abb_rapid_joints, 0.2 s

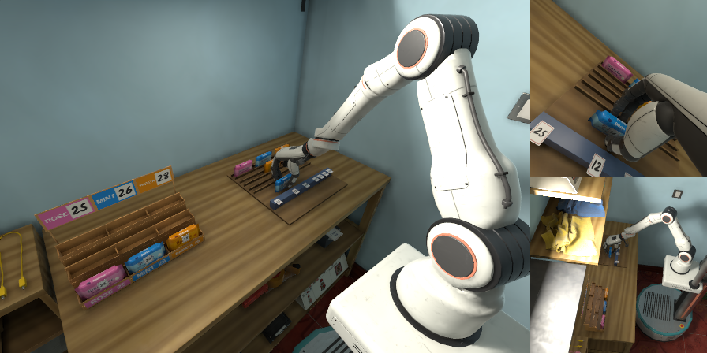R joints 17 35 110 -74 -20 62, 686 -101 871, 8 1 -100, 98 17 8, 35, tips 21 35 176, 34 92 178, 9 91 178, -13 56 89, -30 55 80. Torso joints 578. Base. Camera 56 459 1493, 65 -48 -59, -57 -82 4
MoveAbsJ [17.1,34.9,110.4,-73.7,-20.5,62.4], vmax, fine, tool0;
g_MoveTo 34.8;
Set_thumb [21.4,35.3,176.4];
Set_index [34.4,91.7,178.2];
Set_middle [8.7,90.9,178.2];
Set_ring [-13.4,56.4,89.3];
Set_little [-30.1,55.3,79.8];
Set_torso [578.3];
Set_base [0.0,0.0,0.0];

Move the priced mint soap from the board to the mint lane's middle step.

MoveAbsJ [18.2,34.2,113.7,-56.9,-25.4,48.1], vmax, fine, tool0;
g_MoveTo 30.5;
Set_thumb [21.2,39.6,176.4];
Set_index [33.3,91.7,178.2];
Set_middle [8.7,91.1,178.4];
Set_ring [-14.4,56.4,92.3];
Set_little [-30.1,55.3,82.8];
Set_base [-0.1,0.2,0.0];
